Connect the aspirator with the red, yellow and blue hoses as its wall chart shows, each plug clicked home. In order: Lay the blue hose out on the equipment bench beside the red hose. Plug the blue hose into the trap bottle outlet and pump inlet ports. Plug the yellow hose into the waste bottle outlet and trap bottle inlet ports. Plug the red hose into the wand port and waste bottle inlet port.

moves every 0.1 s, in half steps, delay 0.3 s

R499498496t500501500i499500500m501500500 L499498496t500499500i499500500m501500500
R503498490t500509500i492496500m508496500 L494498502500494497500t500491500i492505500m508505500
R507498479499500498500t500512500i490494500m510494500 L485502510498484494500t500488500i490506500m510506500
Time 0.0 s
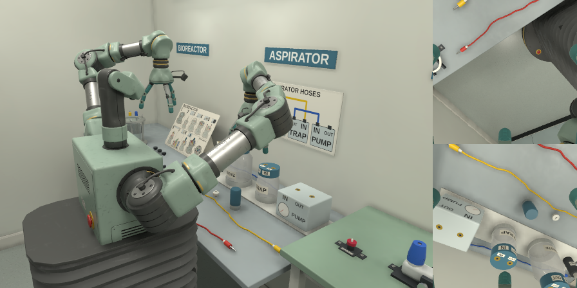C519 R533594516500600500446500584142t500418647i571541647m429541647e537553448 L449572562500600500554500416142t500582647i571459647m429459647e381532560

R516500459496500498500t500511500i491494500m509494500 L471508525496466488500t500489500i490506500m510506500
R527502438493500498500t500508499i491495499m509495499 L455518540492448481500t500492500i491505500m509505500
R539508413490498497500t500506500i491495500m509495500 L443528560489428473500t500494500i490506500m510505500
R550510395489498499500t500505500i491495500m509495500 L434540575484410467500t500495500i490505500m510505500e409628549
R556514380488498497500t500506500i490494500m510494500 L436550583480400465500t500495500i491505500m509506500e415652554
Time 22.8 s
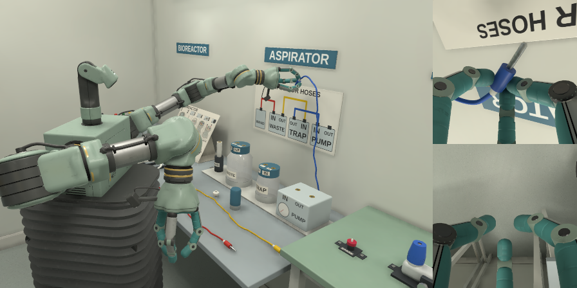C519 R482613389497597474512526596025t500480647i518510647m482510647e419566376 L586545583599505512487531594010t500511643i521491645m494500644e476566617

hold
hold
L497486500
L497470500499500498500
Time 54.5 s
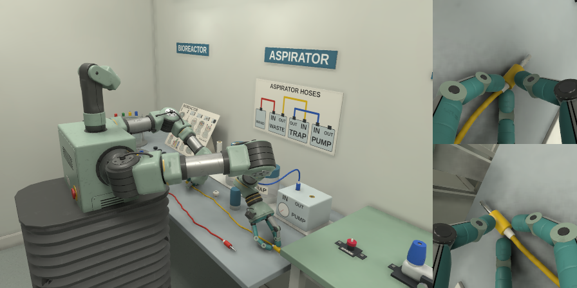C519 R554673481539571441461571559022t500480647i517508646m483507646e531587461 L474674600461571559460429559011t500521647i510498644m490498644e448595599

Ri503508503m496509503
Ri503509503
hold
Ri503510503m496509503
Rm496510503
Ri504510503
Rm495510503
Ri504511503
Ri492497501m507497501
Ri481490491m519490491
hold
Ri488495494m513495494
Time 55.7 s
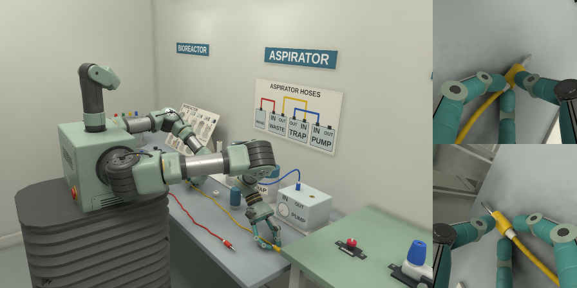C519 R554673481539571441461571559023t500480647i517509646m483509646e531587461 L474674600461571559460429558011t500521647i510498644m490498644e448595599

Ri488499496m511499496
hold
hold
hold
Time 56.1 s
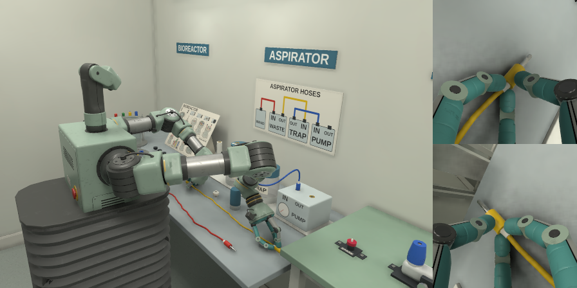C519 R555674481539571441460571559012t500479647i510502645m490502645e531587461 L474674600461571559460429559011t500521647i510498644m490498644e448595599

hold
hold
hold
hold
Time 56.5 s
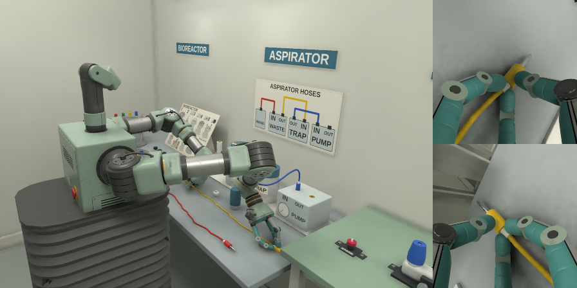C519 R554674481539571441460571559012t500479647i510503646m490503645e531587461 L474674600461571559460429558011t500521647i510498644m490498644e448595600

R499498498
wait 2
R499482498504500502500 L497482500496500498500
R499464498509500505500 L497464500491500495500
R498430501517500512500 L499430498483500488500
R496400501526500517500 L498402497474500483500
R497368502534502524500 L499372496466500476500
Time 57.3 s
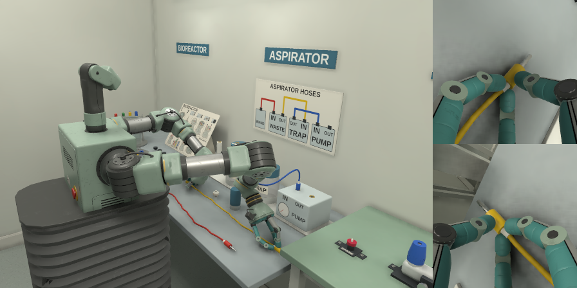C519 R555673481539572442460570559012t500479647i510503646m489503646e531586459 L474673599461571558460430559011t500521647i510498644m490498644e447593600

R495348504542502528500 L499352496461500472500
R492342509548502531500 L501346494454498467500
R486348514553504532500 L501350494452494464500
R480366523560510534500 L502366493447490458500
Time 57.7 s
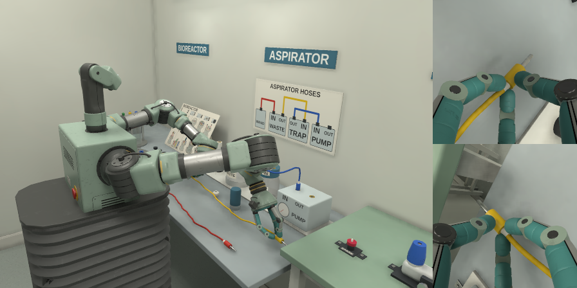C519 R554658481531583453454556569012t500479647i510503646m489503646e530574444 L474657599469583547454444569011t500521647i510498644m490498644e436581609

R474382535566514535500 L504384492443486453500
R467400546572518537500 L504402489439480449500
R464410554575522537500 L506412488438476447500
R464422561575526537500 L513420490440474446500
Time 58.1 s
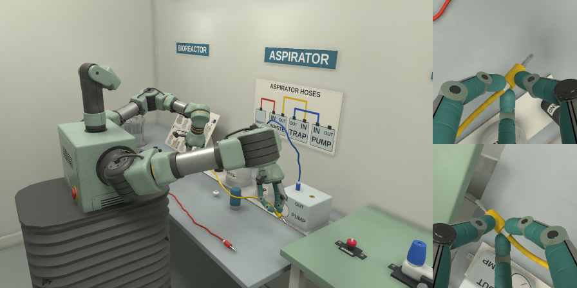C519 R552634485513597481449523583012t500479647i510503646m489503646e525569427 L476634597487597521443475578011t500521647i510498644m490498644e418575618

R468430573570528534500e497538464 L524424491444472448500
R479442593561532526500e505534491 L545430493454466452500
R489454613553536519500e514528517 L568436495465462459500
R501468634544542511500 L590442498474456464500
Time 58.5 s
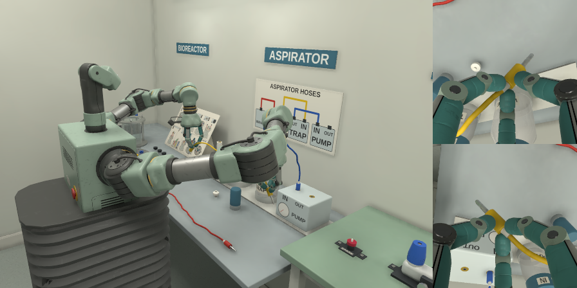C519 R546620495492597522460476589012t500479647i510503646m489503646e524575416 L478620594517598487432521570011t500521647i510498644m490498644e404583626

R510478645536544507500 L607446500481454469500
R513484655532546505500 L615450501486452473500
R517486657531546504500 L619450503489450473500
R522490651528544503500 L617456510490454475500
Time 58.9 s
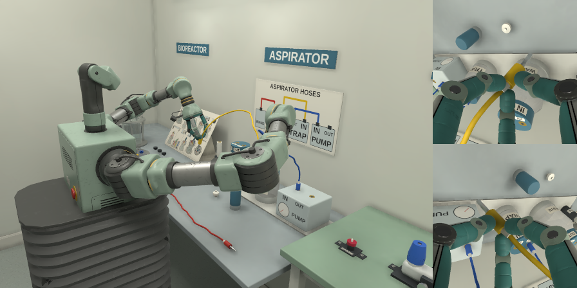C519 R544613515491585552482448583012t500479647i510503646m489503646e526578421 L490610593543587475428550548011t500521647i510498644m490498644e405589626

R532494641524538501500 L614464515493460478500
R546500624518530501500 L609480529494470482500
R561510607512520499500 L604494538496478488500
R568516584507512499500 L591508545
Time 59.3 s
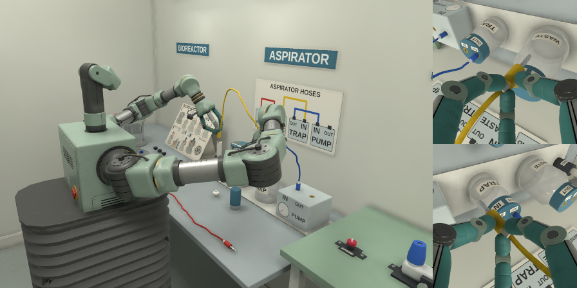C519 R548611540503575566504434575012t500479647i510503646m489503646e530580436 L511602594560578484426563524011t500521647i510498644m490498644e417588622

R568520564 L577514546
R553514542 L557512540
R538510526 L537508527
R518502514 L520502515
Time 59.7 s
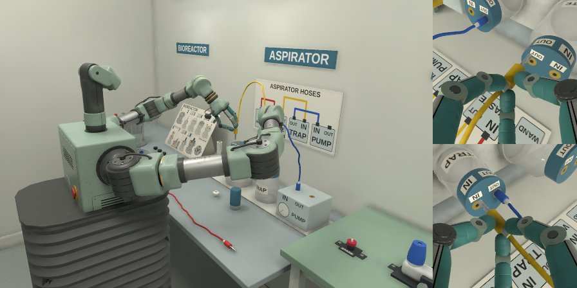C519 R558613558510571570513430570012t500479647i510503646m489503646e532583452 L528601601567574489428568514011t500521647i510498644m490498644e427589616

R507500505
hold
hold
R499498498
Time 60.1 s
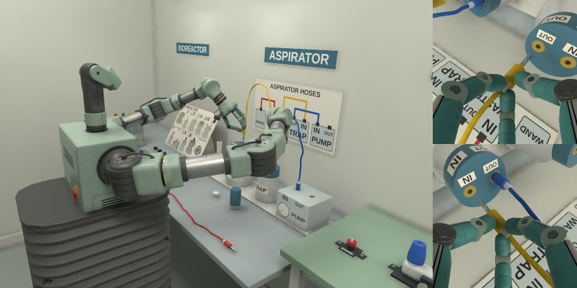C519 R565615563511571570513429569012t500479647i510503646m489503646e531584457 L535603606567574489428568513011t500521647i510498644m490498644e431589614

hold
hold
hold
L498496497
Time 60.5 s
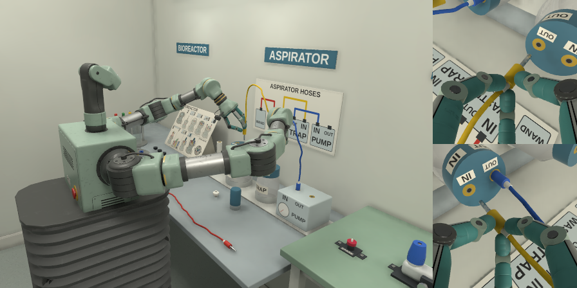C519 R565615563511571570513429569012t500479647i510503646m489503646e531584457 L535603606567573489428568513011t500521647i510498644m490498644e431589614

hold
hold
R496502498497500500500 L498502497
R496508498494500499500 L498508497501500502500
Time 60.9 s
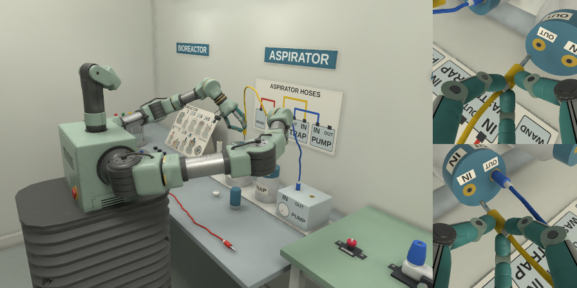C519 R565615563511571570513429569012t500479647i510503646m489503646e531584457 L535603606567573489428568513011t500521647i510498644m490498644e431589614

R494518499490500500500 L496520498500500503500
R494524499488500501500 L497526500501500504500
R494526502490500500500 L497530500
R496526501 L497526500500500503500
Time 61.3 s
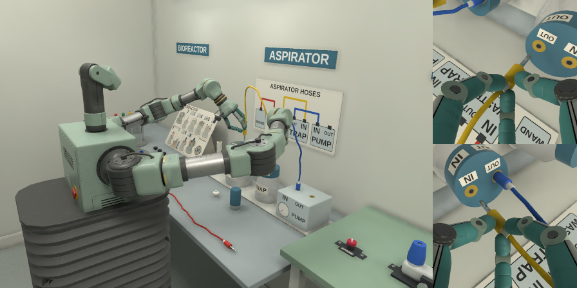C519 R565616563511572568513431571012t500479647i510503646m489503646e531584458 L535604605567574490427567514011t500521647i510498644m490498644e431590614

R496522501 L499522498
R496516498 L499514498
hold
hold
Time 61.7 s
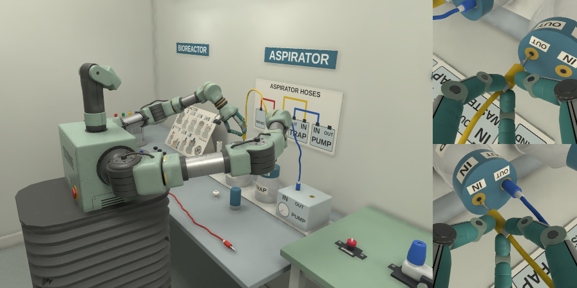C519 R565621563511575565513434574012t500479647i510503646m489503646e531585460 L535609606565575489426566514011t500521647i510498644m490498644e431592614

L496498498
hold
hold
hold
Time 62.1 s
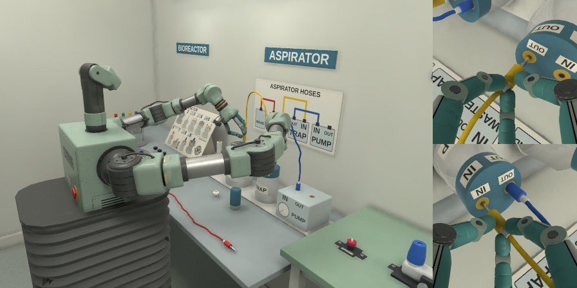C519 R565622563511575565513434574012t500479647i510503646m489503646e531586459 L535610605565575489426566513011t500521647i510498644m490498644e431593614

hold
R499508498 L497510500
R499522498 L497522500
R499534498 L497536500
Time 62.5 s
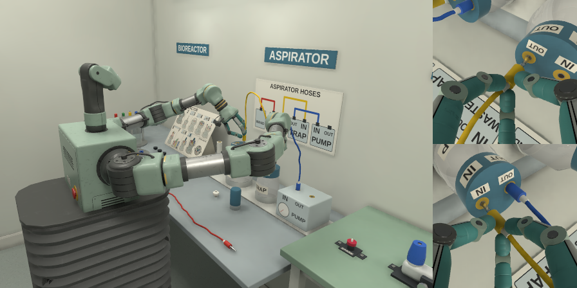C519 R565622563511575565513434574012t500479647i510503646m489503646e531586459 L535611605565575489426566513011t500521647i510498644m490498644e431593614

R496540498 L496540498
R498548497e502522506 L497548500
R499556496 L498552501
R499556496m512495494 L498556501
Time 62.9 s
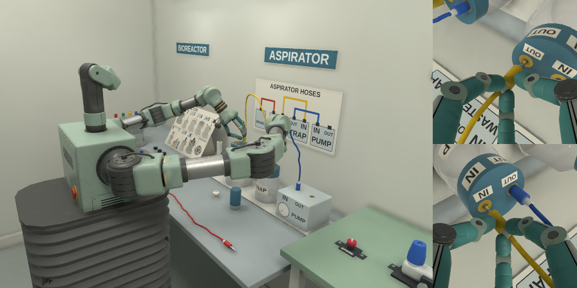C519 R564625563511575566513433573013t500479647i509505646m490506646e532588459 L535614605566575490427567514011t500521647i510496644m490496645e431596615

R499564496 L500560500
R500568500 L503566500
R500572500 L504568499
R501566502 L504554499
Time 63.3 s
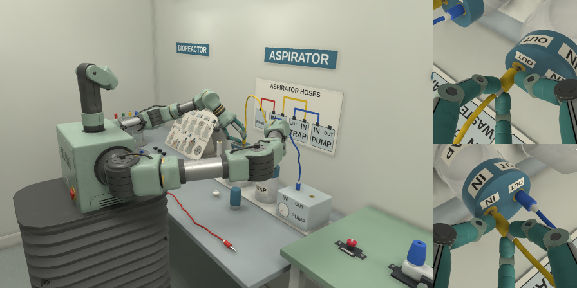C519 R564628562512573567512432572018t500479647i508511646m489511646e532590458 L534617605568573490428568514016t500521647i509490645m489490645e429599615

R500560500 L503556498
R500558503 L504556499
R501554504 L507550499
R501536507 L510534500
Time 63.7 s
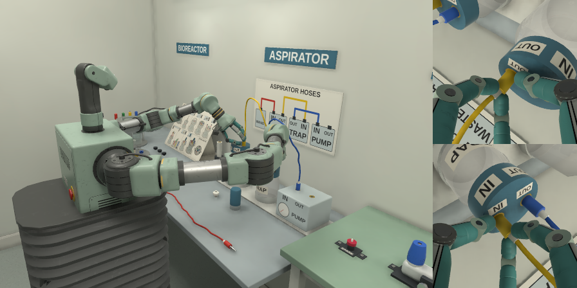C519 R564631561513572568512431571020t500479647i508513646m488513646e532592457 L533620606568572490429569514019t500521647i509488645m489487645e428602616

R502516509 L512512499
R501496512 L514492499
R500480510 L513476497
R498480507 L508478497
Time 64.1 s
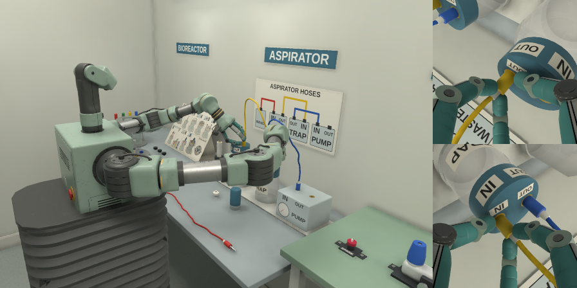C519 R564631561512573567512431572019t500480647i508512646m488513646e532592457 L533619606568573490428569514018t500520647i509489645m489488645e429601616

L502482496i488503495m511503496
Ri488499495m511499495 Li488499495m510499496
Ri488501495
R495490497500500500500 Li488498495
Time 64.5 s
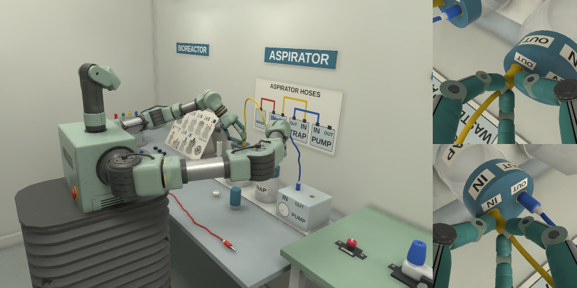C519 R565629563511575565513434574012t500480647i510503646m490503645e532589459 L535617606565575489426566513011t500521647i511499644m491498644e431598615

hold
Ri487499495 Lm510498496
R496492498
hold
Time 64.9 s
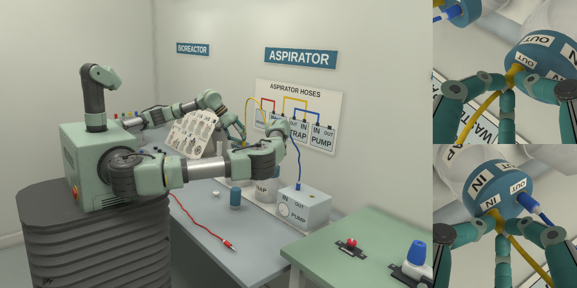C519 R565629563511576565514435574012t500480647i509503646m489503646e532588459 L535617606565575489426566513011t500521647i510499644m491498644e431597615

R496490495i510509501m492508501 L495488497i509490503m490490503
R495486491i512511500m491510501 L490484497i511489503m489489503
R495478484i513511500m491510501 L482478499i512488503m488489502
R495474474i506504501m496503501 L472476504i504496501m496497501
R490466462497500500500i500499501m500499500 L461468505500500503500i499501500m501501500
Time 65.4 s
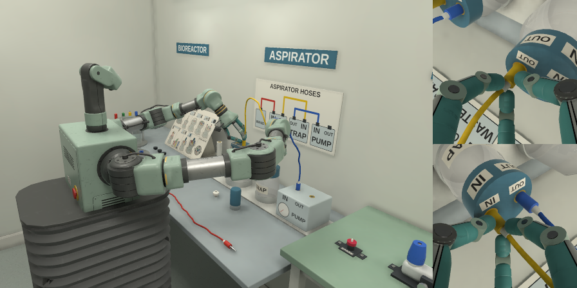C519 R564627563511575565513434574020t500480647i514508646m485509646e532588459 L535615605565575489426566514021t500521647i515492646m485491646e430596615

R482462451493496501500m502498500 L444462503503504508500
R467468439483492501500i498498500 L424470501505508516500
R450482430470486501500m501499500 L405486493509516528500m501501500
R434502422457478501500 L387508489514520540500
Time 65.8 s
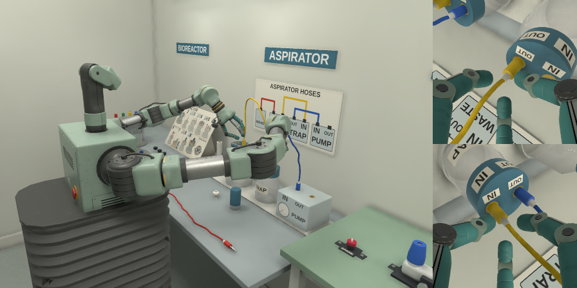C519 R563623558511576564513435575027t500480647i519511647m481511647e532585454 L530611606564576490425565514027t500521647i519489647m481488647e427594617

R419520416446472499500 L372528483518526552500
R410534411438468498500 L360542480520530558500
R404540410432468498500 L356550478522532564500
R403544409431466496500 L355556477525534564500
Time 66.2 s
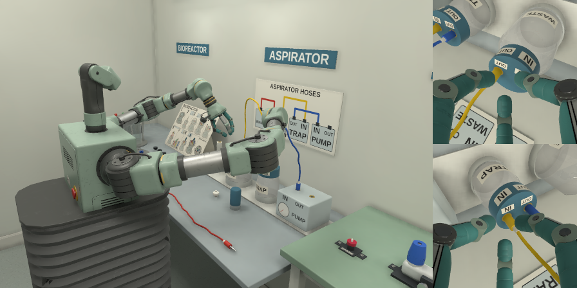C519 R554622545505587548505451587026t500480647i518511647m482510647e530577449 L512611605548587490417549526025t500521647i518489647m482489647e420586620

R404548410431468493500 L356562476528534565500
R404550410433468489500e480450546 L359568476533532561500
R404554413432468485500 L361574475536532558500
R405556415432466482500 L362578476542532556500
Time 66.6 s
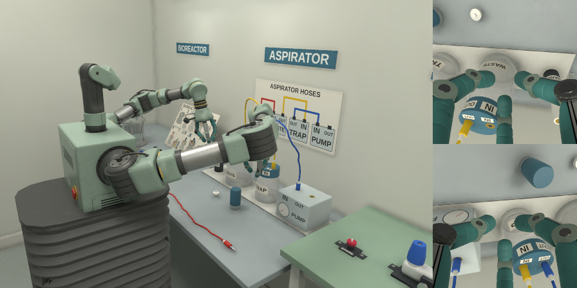C519 R539630530501599513486487598026t500480647i518511647m482510647e528569452 L488621602514599497412513546025t500521647i518490647m482489647e414579621

R405558415433466479500 L363582475543534555500
R409558416436468477500 L366584475542534553500
R414560420440470479500 L375584476540532550500
R423564428446472479500 L386586478537528544500
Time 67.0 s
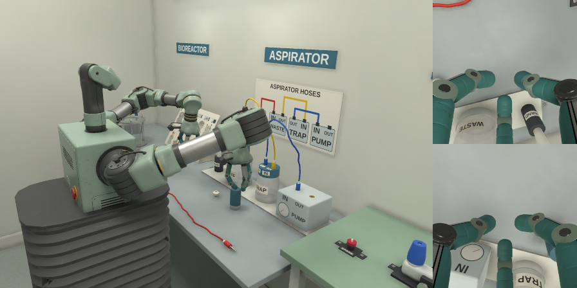C519 R523639514512597477469526591026t500480647i518511647m482510647e524561461 L465634598483597519424475560025t500521647i518490647m482489647e413575621

R433568438452474481500 L401588481535524538500
R446572448462478484500e485560598 L421586483529520531500
R459568461472484487500e495578578 L440578489523516523500
R471560472480488490500e502580554 L459564489517512515500
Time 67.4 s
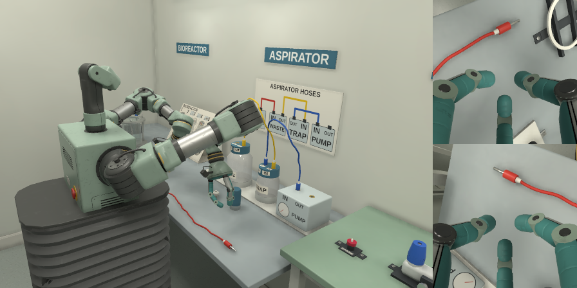C519 R511649502530582451460557572026t500480647i518511647m482510647e520562478 L445648596465582544446444562025t500521647i518490647m482489647e420577618

R481544482487492493500e504566535 L471548492513508510500
R487528487492496493500e501546524 L482530494
Re501526512
R495504497 L498504497
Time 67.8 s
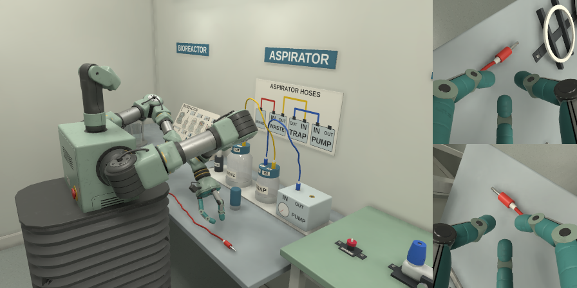C519 R506660496539572443459569559026t500480647i518511647m482510647e520574489 L436659595460572556457431559025t500521647i518490647m482489647e428585615

hold
hold
L499498498
hold
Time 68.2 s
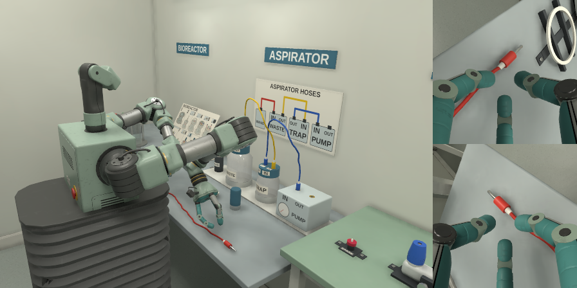C519 R505661495541570442460571558026t500480647i518511647m482510647e520577491 L435662594460571558459430558025t500521647i518490647m482489647e430586614

hold
R500498497
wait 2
R505506491e510514487 L494504505501500502500
R514516482e519528475 L487514516
R524530469e529542459 L478526527
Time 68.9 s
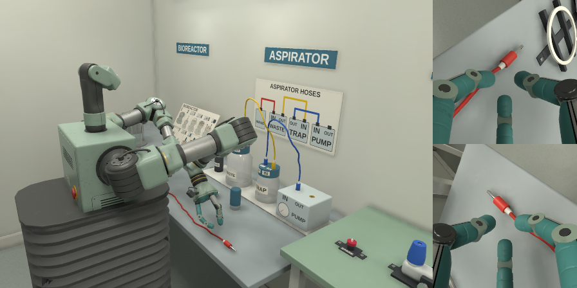C519 R505662495541570442460571558026t500480647i518511647m482510647e520577490 L435662594460571557458430558025t500521647i518490647m482489647e430586614

R530538461500500503500e532552450 L473536537
R531542458 L472538539
R526540462 L474538535
R517534474 L481532525
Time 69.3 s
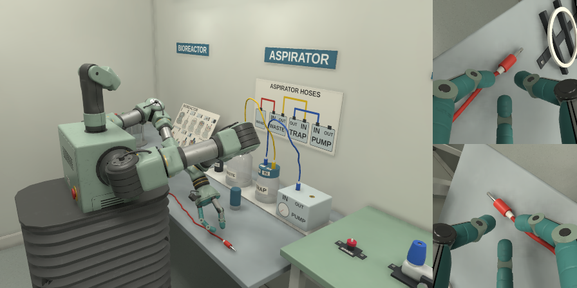C519 R508666492541571442460571558026t500480647i518511647m482510647e524583485 L433665598459571558459429558025t500521647i518490647m482489647e427588616

R510528484 L488528514
R504520492 L494522505
R502516496 L497516502
hold
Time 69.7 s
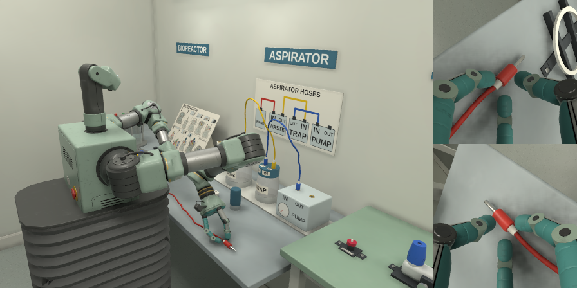C519 R512672487540571442459571558026t500480647i518511647m482510647e527588480 L429671603459571558459429558025t500521647i518490647m482489647e422592619

hold
Rm499503501
Ri501504501m499504501 Li500497501m499497501
Ri501505501m499505501 Li500496501
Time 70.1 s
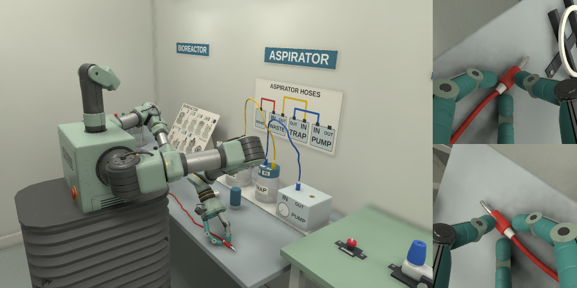C519 R512674487540571442459571558022t500480647i517507646m483507646e527590480 L429673604459571558459429557023t500521647i518492646m483492646e422594619

Ri501506502m499506502 Lm498496501
Ri501507502m498507502 Li481508493m519509493
Li481509492m519509492
Ri501508502m498508503
L499496498501500502500i488503494m512503494
Ri501509502m498509503 Li488501495m512501495
Ri501509502
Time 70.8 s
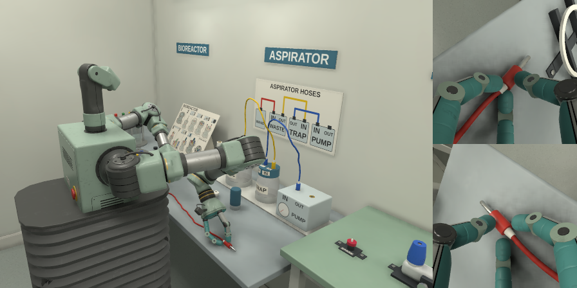C519 R512674487540571442459571558023t500480647i517507646m483507646e527590480 L429674604459571558459429558011t500521647i510498644m490498644e422594619

Ri501509502m497510502 L500498497
Ri501510502 Lm512501494
hold
Ri502510502m497510503
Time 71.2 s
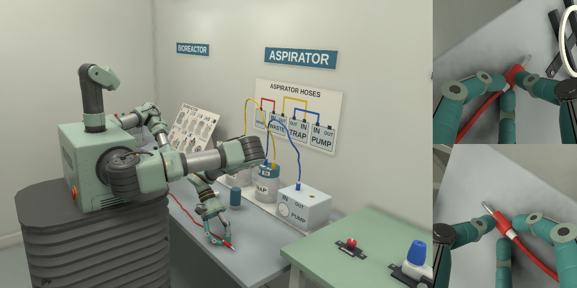C519 R512673487540571442460571558023t500480647i517508646m483508646e527589480 L429674604459570558459429557011t500521647i510498644m490498644e423594619

Ri502511502m497511503
hold
Rm496511503
Ri502511503m496512503
Ri502512503
hold
Ri503512502m496512503
hold
Ri503513502m495513503
hold
Ri504513503
Rm495513503
hold
Ri493497501m507497501
Ri481489492m519490492
Ri482490491
R499502496i488494494m511495495 L500496497
